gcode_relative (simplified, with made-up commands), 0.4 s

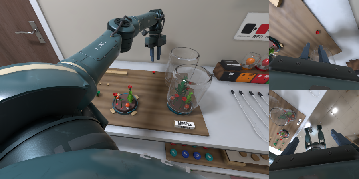R 408 -85 1274, 0 0 -100, 0 -100 0, 110. L 598 426 953, -6 -20 -98, 96 -28 0, 29. Base. Head 47 44. Camera 86 60 1296, 49 52 -70, 73 -69 0

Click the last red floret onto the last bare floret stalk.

T2 G91 G1 X6.3 Y3.7 Z-23.0 A-1.2 B0.2 C16.5 S29.2
